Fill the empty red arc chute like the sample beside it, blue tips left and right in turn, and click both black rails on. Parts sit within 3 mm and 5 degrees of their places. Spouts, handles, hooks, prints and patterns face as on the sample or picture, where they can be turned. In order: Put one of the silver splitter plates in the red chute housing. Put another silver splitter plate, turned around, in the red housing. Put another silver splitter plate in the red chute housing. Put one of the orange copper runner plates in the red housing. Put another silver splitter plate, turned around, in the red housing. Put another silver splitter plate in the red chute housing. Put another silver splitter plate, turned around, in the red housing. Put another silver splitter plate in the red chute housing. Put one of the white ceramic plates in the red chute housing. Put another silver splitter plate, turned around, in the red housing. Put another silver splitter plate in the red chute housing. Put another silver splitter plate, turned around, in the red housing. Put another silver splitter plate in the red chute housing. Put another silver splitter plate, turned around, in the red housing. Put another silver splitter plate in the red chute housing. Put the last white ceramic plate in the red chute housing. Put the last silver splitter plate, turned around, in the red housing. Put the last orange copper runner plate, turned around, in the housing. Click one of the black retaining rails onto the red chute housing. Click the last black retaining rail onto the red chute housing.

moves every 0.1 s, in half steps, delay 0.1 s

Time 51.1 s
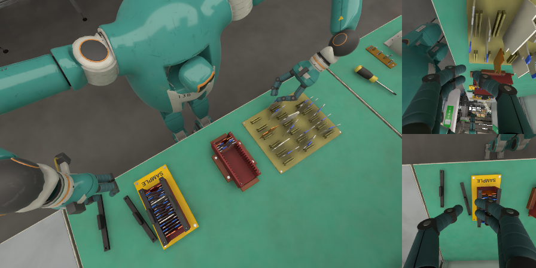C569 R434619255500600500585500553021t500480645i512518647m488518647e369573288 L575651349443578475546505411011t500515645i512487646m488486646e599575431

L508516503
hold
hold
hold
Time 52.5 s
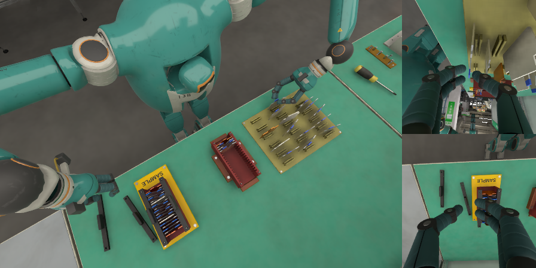C569 R434619254500600500585500553021t500480645i512518647m488518647e369573288 L577662350441576474546505411011t500515645i512487646m488486646e601578427

hold
hold
Lt500497500i500503500m500504500
Lt500496500i500504500m500505500
hold
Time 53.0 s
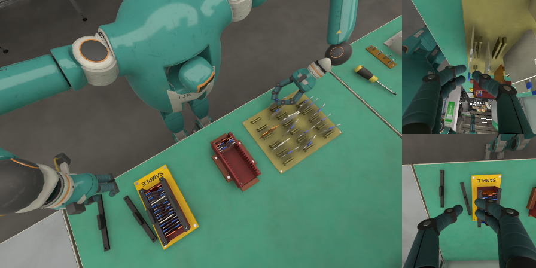C569 R434619254500600500585500553021t500480645i512518647m488518647e369573288 L577662350441577474546505411007t500513645i512488646m488488647e601578427

Lt500496500i500504500m500505500
Lt500496500i500504500m500505500
Lt500496500i500504500m500505500
Lt500501500i500504500m500500499
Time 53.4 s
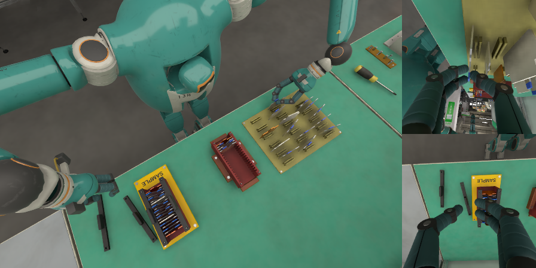C569 R434619254500600500585500553021t500480645i512518647m488518647e369573288 L577662350441577474546505411000t500509646i512492646m488492647e601578427

Lt500496498i500503499m500504498
Lt500486493i500509496m500511495
Lt500477487i500515492m500517492
Lt500476486i500517491m500518491
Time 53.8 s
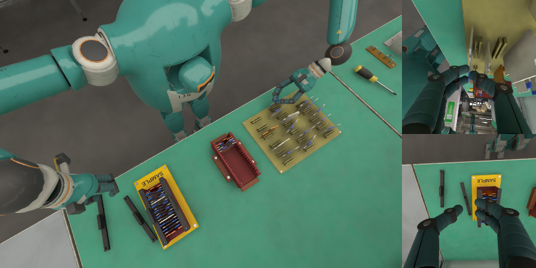C569 R434619254500600500585500553021t500480645i512518647m488518647e369573288 L577662350441577474546505411000t500508645i512493646m488494646e601578427

Lm500518491
L500498500i500517491
L500488500
L500472500
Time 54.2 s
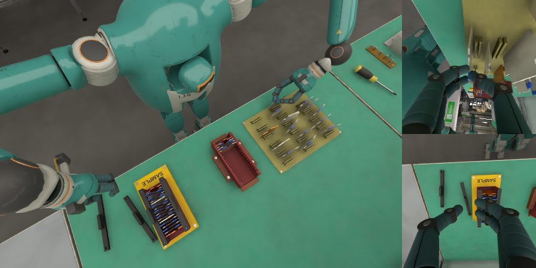C569 R434619254500600500585500553021t500480645i512518647m488518647e369573288 L577661350441577474546505411000t500507644i512494646m488494646e601578428

L498442499498504496500
L494414495495510491500
L479414481487530477500
L463430466478552463500
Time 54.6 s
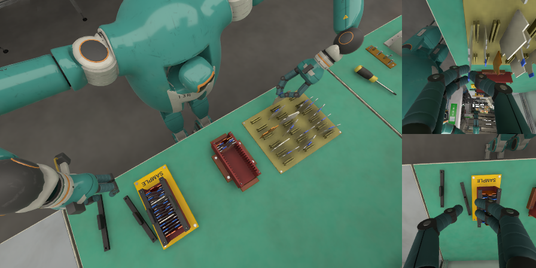C569 R434619255500600500585500553021t500480645i512518647m488518647e368573288 L575646348445580476536497407000t500507644i512494646m488494646e598574432

L449458452474572449500e513476441
L442482444473586443500e516474411
L439494439478596444500e511468379
L437502441486600446500
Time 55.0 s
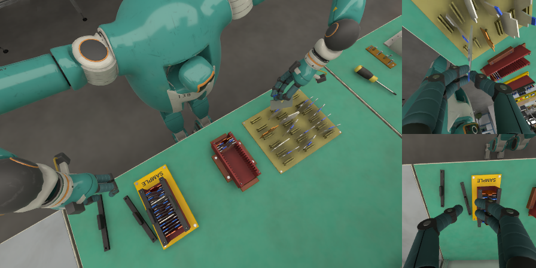C569 R434620255500600500585500553021t500480645i512518647m488518647e369574288 L563641336470595488469478407000t500507644i512494646m488494646e601569413

L440494440494602449500
L439500442503602454500e469470338
L437500441511604457500e448470337
L437500441518604461500e428478342
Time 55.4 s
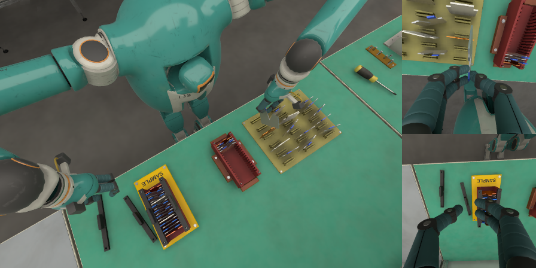C569 R434619254500600500585500553021t500480645i512518647m488518647e369574288 L551640323501600502409501459000t500507644i512494646m488494646e595562379

L437498438526604464500e409486347
L439502442534602466500t500478487i500518490e396498360
L439504442543600471500e385512371
L437502441551596474500
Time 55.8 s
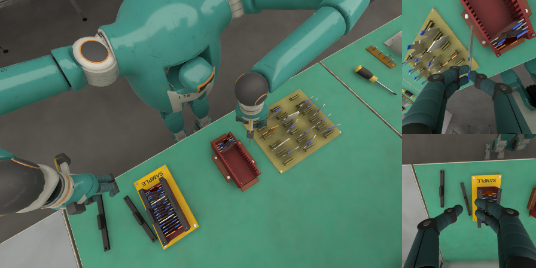C569 R434619254500600500585500553021t500480645i512518647m488518647e369573288 L538640310532594514411525538000t500507644i512494646m488494646e573561347

L441504446553588478500
L450504453551574484500e381514435
L468502470536550490500e409498464
L482500484519526495500e446492485
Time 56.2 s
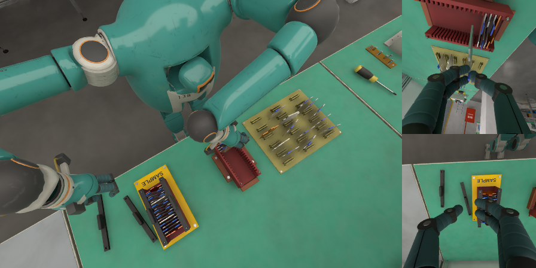C569 R434619254500600500585500553021t500480645i512518647m488518647e369573288 L528640300554581523447511584000t500507644i512494646m488494646e549565332

L494502495507510498500e477496494
Le494498498
hold
hold
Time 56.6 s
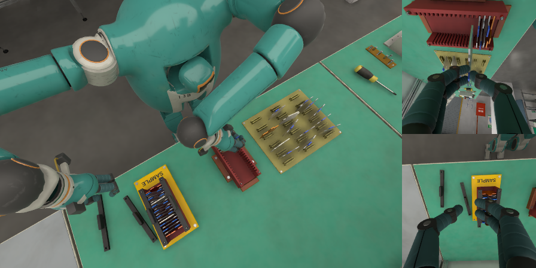C569 R434619254500600500585500552021t500480645i512518647m488518647e369573288 L527640299556580523451509587000t500507644i512494646m488494646e546564331

hold
hold
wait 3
L502506501504502498500
L503512500507504498500
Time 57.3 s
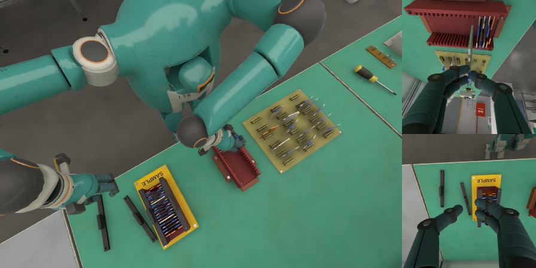C569 R434619254500600500585500553021t500480645i512518647m488518647e369573288 L527641299556579524452508587000t500507644i512494646m488494646e545564331

L503522500505502497500
L500526500
L500526500
L500524500
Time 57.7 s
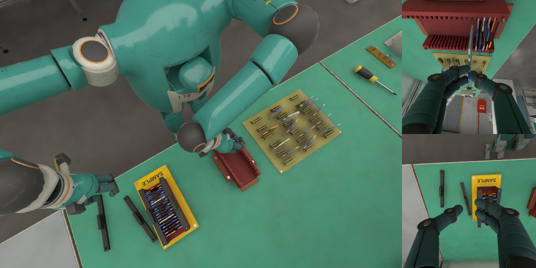C569 R434619254500600500585500553021t500480645i512518647m488518647e369573288 L528646299557578525453507588000t500507644i512494646m488494646e544568330

L500518500
L500512500
L500510500
L500510500501500498500
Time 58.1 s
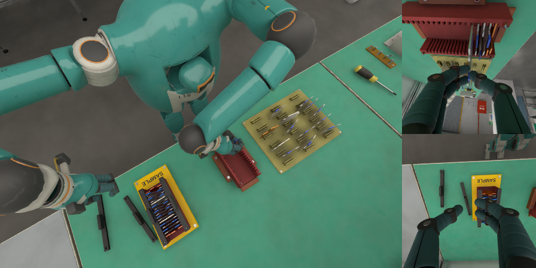C569 R434619254500600500585500553021t500480645i512518647m488518647e369573288 L528649299557578525453507588000t500507644i512494646m488494646e544570329

L498514499502500497500
L497518498502500497500
L497522498
L497522498500500497500
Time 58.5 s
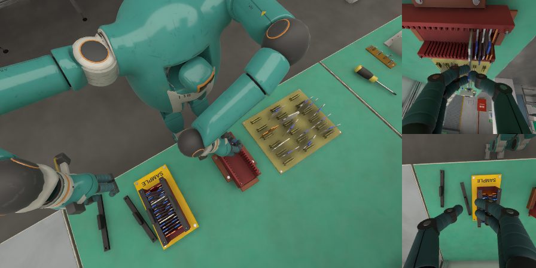C569 R434619254500600500585500552021t500480645i512518647m488518647e369573288 L527653299559576526453506588000t500507644i512494646m488494646e542573327

L497522500
L499520502
L500514500
L501508498
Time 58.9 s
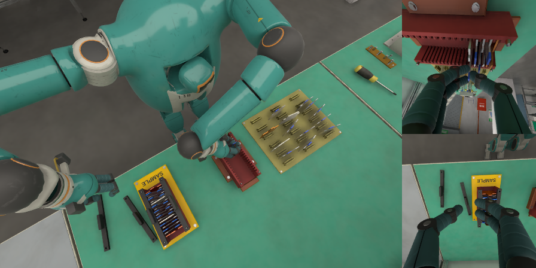C569 R434619254500600500585500553021t500480645i512518647m488518647e369573288 L527657299560576526453507588000t500507644i512494646m488494646e541576326

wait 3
Lt500488494i500510495m500509496
L500498500t500501500i500501500m500501500
L500496500t500502500i500499500m500499500
L500496500t500502500i500497500m500497500
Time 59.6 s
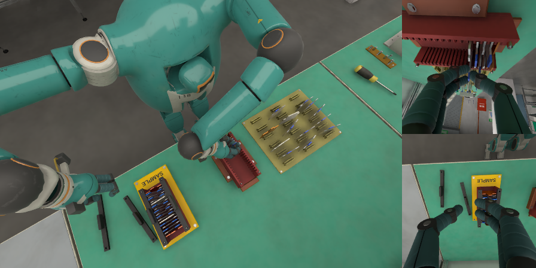C569 R434619254500600500585500553021t500480645i512518647m488518647e369573288 L527658299560576526453507588000t500509645i512493646m488493646e541576326

L500494500t500503500i500496500m500496500
L500492500i500496500m500496500
L500482500i500496500m500495500
L500472500t500502500i500497500
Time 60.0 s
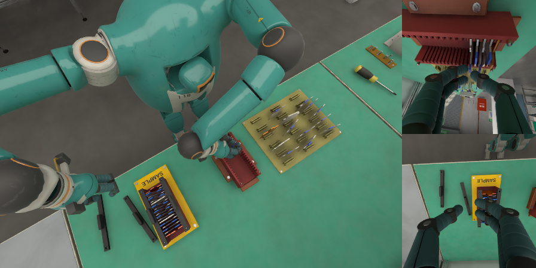C569 R434619254500600500585500552021t500480645i512518647m488518647e369573288 L527656299560576526453507588006t500512645i512489646m488490646e541575327

L500464500t500502500
L500464503500498500500i500498500
L507474508489488501500
L519490515473474505500e538468520
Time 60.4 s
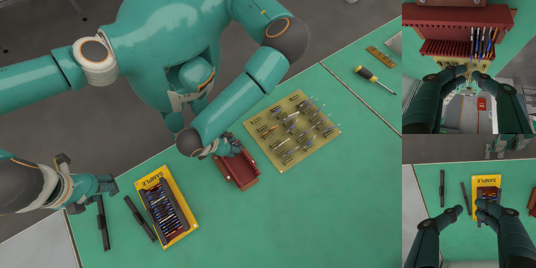C569 R434619254500600500585500552021t500480645i512518647m488518647e369573288 L527649299559576526451508587010t500514645i512487646m488487646e544570329

L536498526456450511500t500501500e570458537
L547498537442428516500
L555496543437414519500
L555498546440406524500
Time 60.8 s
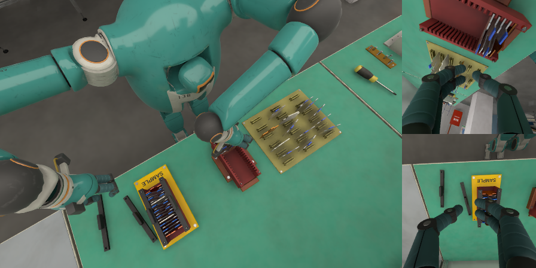C569 R434619254500600500585500553021t500480645i512518647m488518647e368573289 L535648305543589518420529552012t500515645i512486646m488486646e563560341

L557498544447400529500
L557498544454398533500e605484618
L557498544462396536500e595496628
L555498543471396541500e588510638
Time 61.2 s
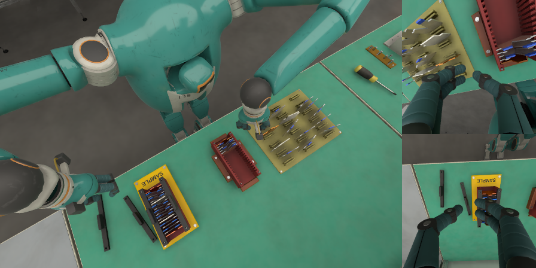C569 R434619254500600500585500553021t500480645i512518647m488518647e368573288 L547648315514599502405514472012t500515645i512486646m488486646e587557367

L555500543478396544500e574524642
L557500544486396547500e557532644
L558498543495398552500e542536645
L556500542501400557500e525540634
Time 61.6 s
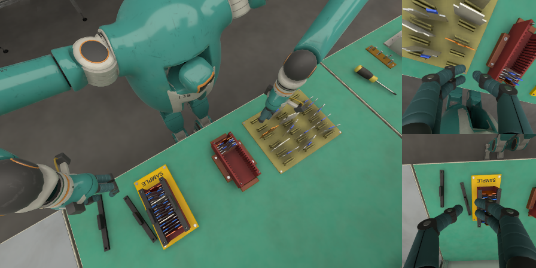C569 R434619254500600500585500553021t500480645i512518647m488518647e368573289 L558648325485598486455480413012t500515645i512486646m488486646e600563398

L556502542509404560500
L556502542516408564500
L552510538520418562500
L545518533521432554500
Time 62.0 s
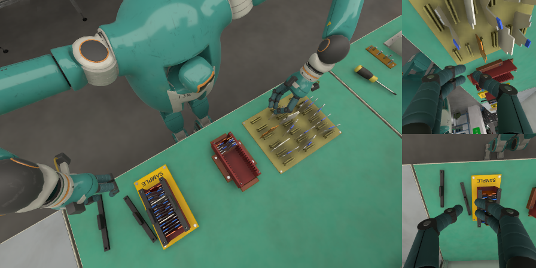C569 R434619255500600500585500553021t500480645i512518647m488518647e368573288 L570648334457585471533485407012t500515645i512486646m488486646e601572422

L530524521516458538500
L515524510508480519500
L503514502504492508500
L500504500502498501500
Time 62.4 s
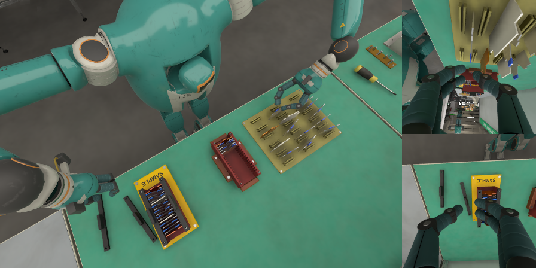C569 R434619254500600500585500552021t500480645i512518647m488518647e369573288 L575653338446577465560505420012t500515645i512486646m488486646e601574425

hold
hold
hold
hold
hold
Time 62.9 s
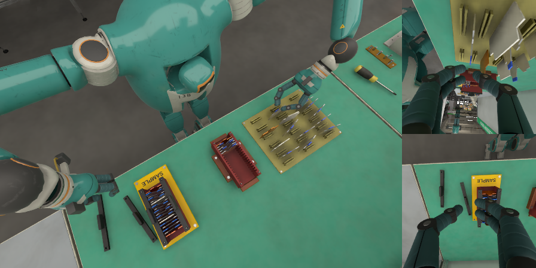C569 R434619254500600500585500552021t500480645i512518647m488518647e369573288 L575653338446577465560505420012t500515645i512486646m488486646e601574425

L500510500
L500522500
L500534500
L500538500
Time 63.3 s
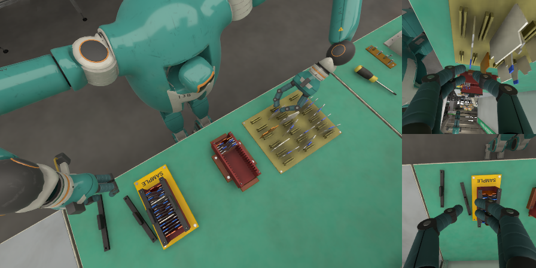C569 R434619254500600500585500553021t500480645i512518647m488518647e369573288 L575658338446577465560505420012t500515645i512486646m488486646e602575423

L500532500
L500520500
L500510500
hold
